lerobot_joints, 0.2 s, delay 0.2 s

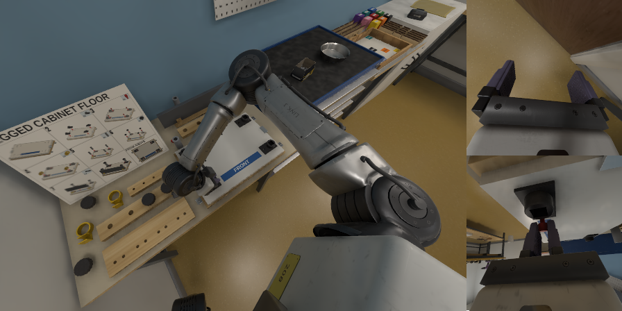R joints 94 25 -118 117 -90 93 17, 380 -153 914, -13 -47 -87, 97 -26 0, 15. L joints 24 -10 138 47 5 10 140, 78 363 393, -31 44 -84, 93 31 -19, 94. Torso joints 340. Base. Head -51 62. Camera 201 -50 1471, 30 -37 -88, -78 -63 0
{"right_j1.pos": 93.6, "right_j2.pos": 24.9, "right_j3.pos": -117.8, "right_j4.pos": 117.4, "right_j5.pos": -90.3, "right_j6.pos": 93.2, "right_j7.pos": 17.1, "right_grip.pos": 16, "left_j1.pos": 24.0, "left_j2.pos": -10.1, "left_j3.pos": 138.2, "left_j4.pos": 46.6, "left_j5.pos": 5.4, "left_j6.pos": 9.5, "left_j7.pos": 139.6, "left_grip.pos": 100, "t1.pos": 340.3, "forward.pos": 0.0, "left.pos": 0.0, "turn_left.pos": 0.0, "pan.pos": -51.2, "tilt.pos": 61.9}

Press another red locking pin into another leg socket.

{"right_j1.pos": 90.0, "right_j2.pos": 41.1, "right_j3.pos": -111.6, "right_j4.pos": 127.2, "right_j5.pos": -102.7, "right_j6.pos": 74.4, "right_j7.pos": 13.0, "right_grip.pos": 13, "left_j1.pos": 24.1, "left_j2.pos": -10.2, "left_j3.pos": 138.3, "left_j4.pos": 47.0, "left_j5.pos": 5.3, "left_j6.pos": 9.3, "left_j7.pos": 139.5, "left_grip.pos": 100, "t1.pos": 339.7, "forward.pos": 0.0, "left.pos": 0.0, "turn_left.pos": 0.0, "pan.pos": -51.1, "tilt.pos": 61.9}
